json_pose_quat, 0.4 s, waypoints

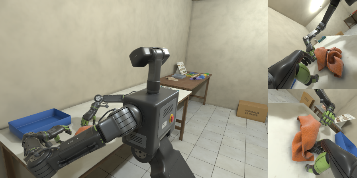R 544 -55 815, 1 2 -100, -4 100 2, 50, tips 15 14 124, 21 80 125, 4 80 125, -13 80 122, -27 82 110. L 507 168 856, 7 -62 -78, -7 78 -62, 45, tips 15 -17 124, 21 -77 125, 4 -77 125, -12 -78 122, -28 -80 109. Base. Camera -318 694 1438, 53 -81 -27, -83 -56 5
{"right": {"position": [0.544, -0.055, 0.815], "rotation": [0.005, -0.018, 1.000, 0.010], "gripper": 0.050, "thumb": [0.015, 0.014, 0.124], "index": [0.021, 0.080, 0.125], "middle": [0.004, 0.080, 0.125], "ring": [-0.013, 0.080, 0.122], "little": [-0.027, 0.082, 0.110]}, "left": {"position": [0.507, 0.168, 0.856], "rotation": [0.022, -0.046, 0.944, -0.327], "gripper": 0.045, "thumb": [0.015, -0.017, 0.124], "index": [0.021, -0.077, 0.125], "middle": [0.004, -0.077, 0.125], "ring": [-0.012, -0.078, 0.122], "little": [-0.028, -0.080, 0.109]}, "base": [0.000, 0.000, 0.000]}

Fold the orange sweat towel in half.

{"right": {"position": [0.544, -0.056, 0.814], "gripper": 0.034, "thumb": [0.016, 0.030, 0.123], "index": [0.021, 0.072, 0.124], "middle": [0.004, 0.076, 0.124], "ring": [-0.013, 0.077, 0.122], "little": [-0.027, 0.079, 0.110]}, "left": {"gripper": 0.046, "index": [0.021, -0.076, 0.125], "ring": [-0.012, -0.077, 0.122], "little": [-0.027, -0.080, 0.109]}}
